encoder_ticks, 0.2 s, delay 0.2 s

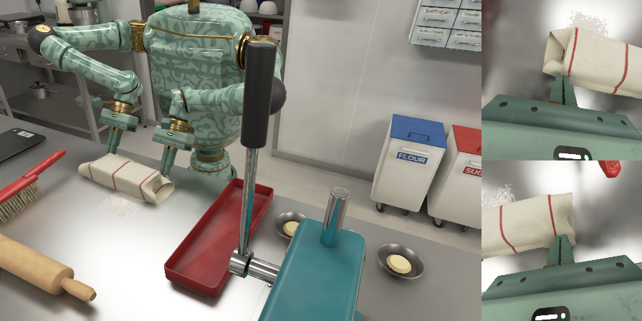R joints 104 29 -117 134 -164 97 -94, 415 -108 52, 54 -1 -84, -1 -100 0, 2. L joints 98 30 -112 133 74 -101 143, 417 100 44, 55 -1 -84, -1 -100 1, 2. Torso joints 335. Base. Camera 1023 627 592, -76 -35 -55, -44 90 2
3237,2375,713,3578,186,3155,977,2,3159,2389,769,3563,2889,897,3671,2,335,0,0,2048

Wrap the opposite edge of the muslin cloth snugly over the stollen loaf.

3236,2376,714,3577,186,3155,976,30,3158,2388,769,3563,2889,895,3673,30,334,0,0,2048
